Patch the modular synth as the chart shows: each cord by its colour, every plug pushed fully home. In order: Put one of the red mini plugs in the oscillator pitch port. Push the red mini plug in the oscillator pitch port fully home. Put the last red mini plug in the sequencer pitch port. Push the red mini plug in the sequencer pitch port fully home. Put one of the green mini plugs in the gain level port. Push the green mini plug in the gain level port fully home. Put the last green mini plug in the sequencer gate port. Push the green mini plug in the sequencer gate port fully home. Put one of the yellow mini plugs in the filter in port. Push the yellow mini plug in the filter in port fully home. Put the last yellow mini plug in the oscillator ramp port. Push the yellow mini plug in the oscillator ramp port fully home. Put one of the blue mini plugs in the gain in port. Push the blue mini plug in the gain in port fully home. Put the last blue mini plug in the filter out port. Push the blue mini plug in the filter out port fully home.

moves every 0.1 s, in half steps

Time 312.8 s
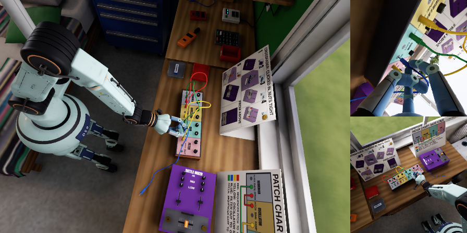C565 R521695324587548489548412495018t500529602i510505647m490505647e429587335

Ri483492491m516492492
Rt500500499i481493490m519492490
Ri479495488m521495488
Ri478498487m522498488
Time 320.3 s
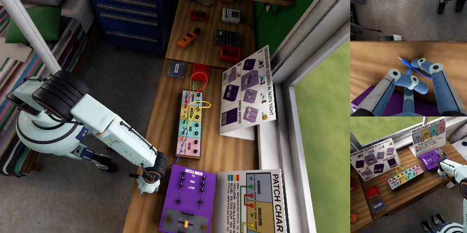C565 R479716261478594474562534571022t500529602i513507646m488507646e435601311

R500500500m504499500
Ri499500500m504499500
Rm504498500
Rm504497499
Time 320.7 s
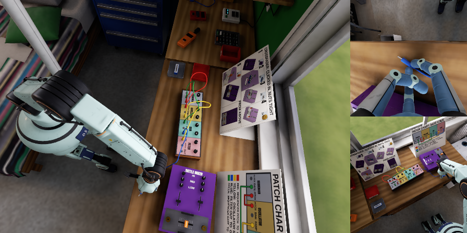C565 R479716261478594474562534571019t500528602i512507646m492506647e435601311

Rt500500499i498499500m506495497
Rt500499499m507494495
Rm507495495
Ri498499500m507496495
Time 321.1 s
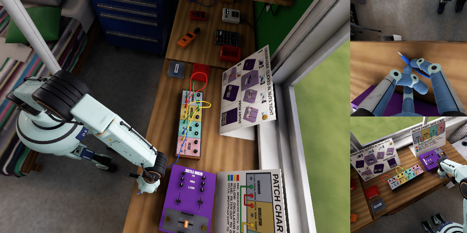C565 R479716261478594474562534571014t500528601i512506647m496500644e435601311

Rt500499499m507498496
Rt500500498m506500497
Rm504504499
Rm495504503
